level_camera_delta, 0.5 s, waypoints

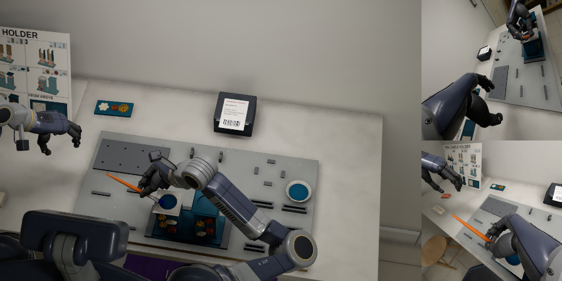R -199 1430 869, -63 73 -27, -10 27 96, 3, tips 16 37 124, 24 55 126, 6 54 124, -10 42 57, -20 38 53. L -426 1399 992, 0 100 1, -91 0 -42, 60, tips 14 -9 124, 24 -84 125, 6 -84 125, -10 -40 66, -21 -39 60. Base. Camera 1621, -1 81 58, 100 2 0

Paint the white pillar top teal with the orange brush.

R500487500500500500497t505541476i494478490m499482490r500500499l501500501 L500500500500500500499t500500500i501501500r500499499l500500500 B500500500
